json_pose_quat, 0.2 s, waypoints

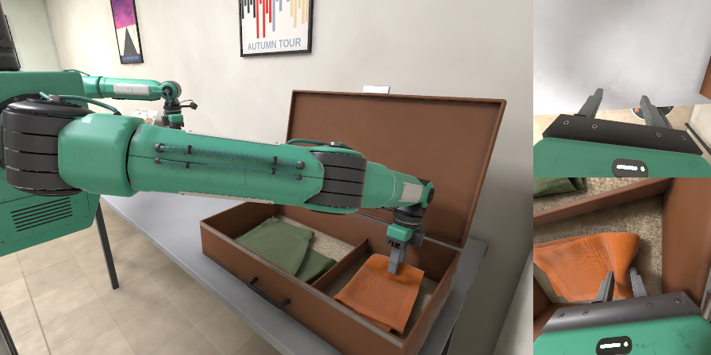R 690 -534 856, -17 0 -99, 99 -1 -17, 29. L 574 339 1071, 0 0 -100, -26 -96 0, 70. Base. Camera -2 -731 1345, 67 65 -35, 69 -72 -1
{"right": {"position": [0.690, -0.534, 0.856], "rotation": [0.058, -0.708, -0.701, 0.059], "gripper": 0.029}, "left": {"position": [0.574, 0.339, 1.071], "rotation": [0.000, 0.991, -0.133, 0.001], "gripper": 0.070}, "base": [0.000, 0.000, 0.000]}

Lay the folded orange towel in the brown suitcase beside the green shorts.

{"right": {"position": [0.692, -0.534, 0.856], "rotation": [0.044, -0.709, -0.702, 0.043], "gripper": 0.033}, "left": {"position": [0.574, 0.339, 1.072]}}
